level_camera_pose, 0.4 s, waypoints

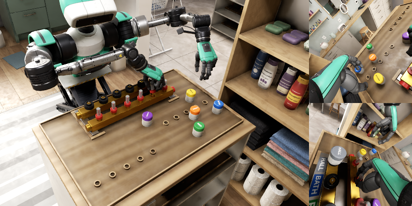R 40 748 954, 1 100 0, 99 -1 14, 12, tips 16 33 124, 23 57 123, 6 64 126, -10 43 57, -22 41 52. L 246 684 991, -1 100 -1, -30 0 95, 47, tips 15 -16 124, 24 -78 125, 6 -78 125, -10 -40 66, -21 -39 59. Base. Camera 1707, 4 66 75, 100 -6 0
R510687489501600500599499514012t500500500i500500500m500500500r500500500l500500500 L561671498499600499470500595047t500500500i500500500m500500500r500500500l500500500 B500500500

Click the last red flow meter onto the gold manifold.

R510689488500600500599500514001t499518494i499497499m500484493r500501499 L561671498499600500470500595048m500499500
